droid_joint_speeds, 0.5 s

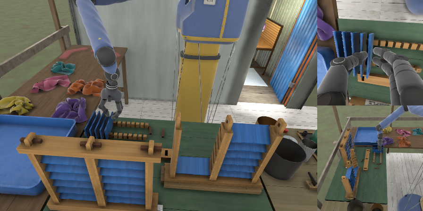R joints 71 71 -100 103 -67 -19 30, 592 -594 907, 1 -13 -99, 0 99 -13, 14, tips 0 -19 177, 15 18 179, -15 17 178. Torso joints 927. Base. Camera 1442 -305 1613, -81 -2 -59, -5 100 4

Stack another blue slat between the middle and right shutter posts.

[-0.07, -0.03, -0.01, -0.06, 0.06, -0.02, -0.01, 0.91, 0.000, 0.000, 0.000, 0.000, 0.000, 0.000, 0.000, 0.000, 0.000, 0.000, 0.000, 0.000, 0.000]
